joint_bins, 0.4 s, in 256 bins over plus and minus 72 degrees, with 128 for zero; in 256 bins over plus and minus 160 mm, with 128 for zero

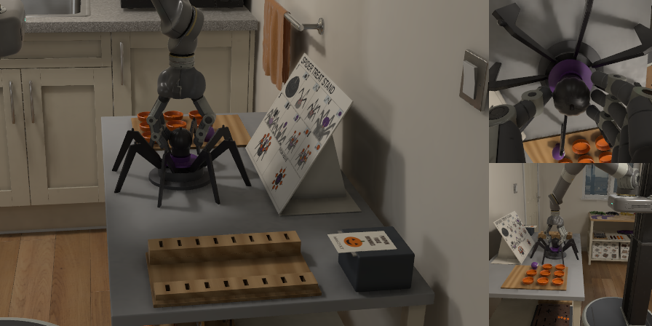R joints -46 68 -53 117 69 57 122, 516 9 110, -1 1 -100, -95 31 1, 61, tips 0 -42 176, 30 38 178, 0 43 179, -30 38 178. Torso joints 920. Base. Camera 263 -1825 781, 20 91 -37, 98 -21 3

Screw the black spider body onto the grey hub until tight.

135 119 138 128 121 115 53 106 128 128 128 128 128 128 128 127 128 128 128 128 127 128 128 128
